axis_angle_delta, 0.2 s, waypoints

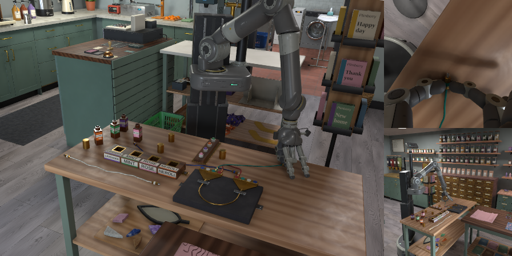R 468 288 7, 11 2 -99, 98 17 11, 5, tips 0 -17 159, 30 125 157, 0 12 160, -30 120 161. Base. Camera 1697 -200 746, -90 6 -42, 5 100 5

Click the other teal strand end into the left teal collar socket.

gripper: 0.0; thumb: 0.0 0.4 0.0; index: 0.0 0.0 0.0; middle: 0.0 -0.5 -0.1; ring: 0.0 0.4 -0.4
base: 0.1 0.0 0.0
